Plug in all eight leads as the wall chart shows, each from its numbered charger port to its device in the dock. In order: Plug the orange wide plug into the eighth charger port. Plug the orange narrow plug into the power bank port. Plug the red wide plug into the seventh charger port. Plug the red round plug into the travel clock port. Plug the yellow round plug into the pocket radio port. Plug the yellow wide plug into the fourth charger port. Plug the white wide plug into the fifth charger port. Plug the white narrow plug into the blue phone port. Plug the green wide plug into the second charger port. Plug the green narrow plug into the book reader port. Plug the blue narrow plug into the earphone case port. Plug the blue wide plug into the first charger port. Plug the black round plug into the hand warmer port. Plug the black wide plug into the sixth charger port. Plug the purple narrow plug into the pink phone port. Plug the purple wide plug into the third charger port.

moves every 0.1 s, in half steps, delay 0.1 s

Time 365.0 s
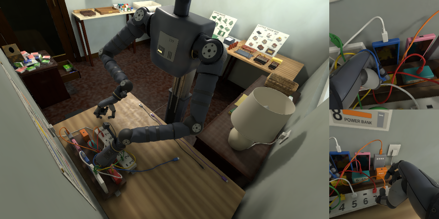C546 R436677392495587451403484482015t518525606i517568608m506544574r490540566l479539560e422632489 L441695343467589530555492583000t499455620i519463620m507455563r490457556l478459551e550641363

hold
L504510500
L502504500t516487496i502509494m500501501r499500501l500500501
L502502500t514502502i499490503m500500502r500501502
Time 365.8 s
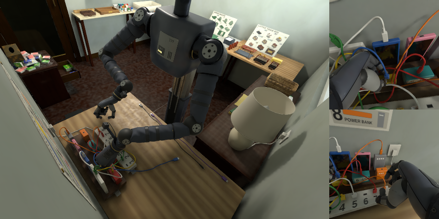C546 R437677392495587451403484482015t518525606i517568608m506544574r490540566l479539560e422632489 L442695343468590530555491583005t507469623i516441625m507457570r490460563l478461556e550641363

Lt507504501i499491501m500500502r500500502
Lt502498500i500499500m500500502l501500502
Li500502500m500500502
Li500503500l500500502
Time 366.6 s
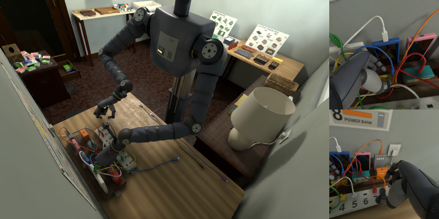C546 R436677392495587451403484482015t518525606i517568608m506544574r490540566l479539560e422632489 L442695343468590530555492583015t515474624i515431625m507457574r490460566l478461559e550641363

L500494500504492498500t499496500i500504500
L500490500508482495500
L500490504510474495500i500504500
L501492508510472493500t500499500
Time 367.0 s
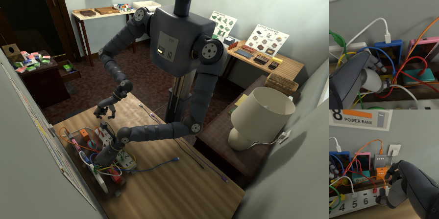C546 R436677392495587451403484482015t518525606i517568608m506544574r490540566l479539560e422632489 L442694343467589531547487587010t515471624i515435625m507457574r490460566l478461559e549642364

L501494508510472493500t501491498i501509498m500500499r500500498l501500499
L500496506510474493500t500499500i500502500m500500501r500500499l501500500
L500498506508478495500t501490497i502510497m500500499r500500498l501500499
L500498504506484496500t500503501i500497501m500500501r500500501l500500501
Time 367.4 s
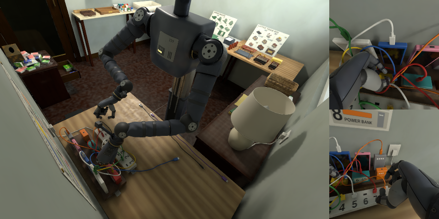C546 R436677392495587451403484482015t518525606i517568608m506544574r490540566l479539560e422632489 L442693345465589530529479594002t515466623i516440625m507457574r490460565l479460559e546644368

L500500504504492498500t500497499i500503499m500500499r500499500l500501500
R500500500 Lt500506502i499494502m500500501r500500501l500500501
hold
hold
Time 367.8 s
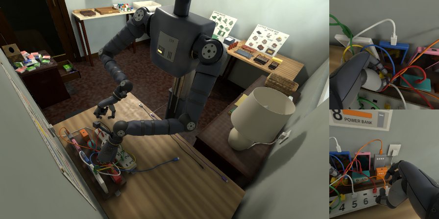C546 R436677392495587451403484482015t518525606i517568608m506544574r490540566l479539560e422632489 L442692345464588530523477594002t515466624i516440625m507457574r490460566l479461559e545644369

hold
hold
L498490498501500510500
L496482498501500522500
L498480498502500526500
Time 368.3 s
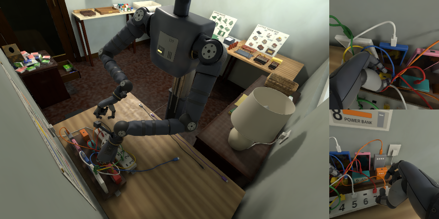C546 R436677392495587451403484482015t518525606i517568608m506544574r490540566l479539560e422632489 L441691345460586531524478594006t515469624i516438625m507457574r490460566l479461560e546645369

L496482498502500526500e530506500
L492486499501500520500
L488494503501500510500
L482500505500500504500
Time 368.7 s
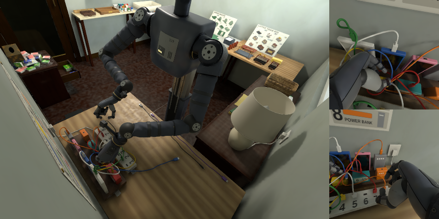C546 R437677392495587451403484482015t518525606i517568608m506544574r490540566l479539560e422632489 L439688345447579531528481594006t515469624i516438625m507457574r490460566l479461560e551646370

L482504507
L488502505
L496500502
hold
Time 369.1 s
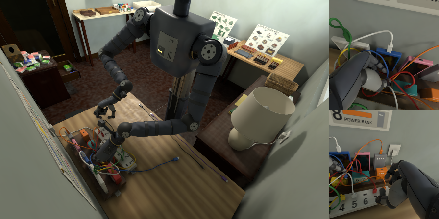C546 R436677392495587451403484482015t518525606i517568608m506544574r490540566l479539560e422632489 L436688346446578531528481594006t515469624i516438625m507457574r490460566l479461560e549646371

hold
L498500500t499495500i500505500
L496500500
L496500502t500495500i501506500
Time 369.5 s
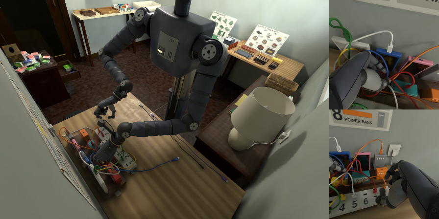C546 R436677392495587451403484482015t518525606i517568608m506544574r490540566l479539560e422632489 L436688346446578531528481594003t515467625i516440626m507457574r490460566l479461560e549646371

L496500502t501495500i501506500
Lt500495500i500506500
Lt500495500i501506499
Lt500494500i501507499
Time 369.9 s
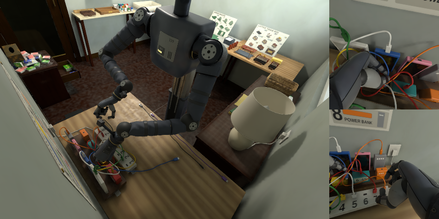C546 R436677392495587451403484482015t518525606i517568608m506544574r490540566l479539560e422632489 L436688346446578531528481594000t515462625i516446626m507457574r490460566l479461560e548646371

Lt500493499i501506498
Lt500492499
Lt500494498
Lt500488496i501509497m500500498r500500499l500500499
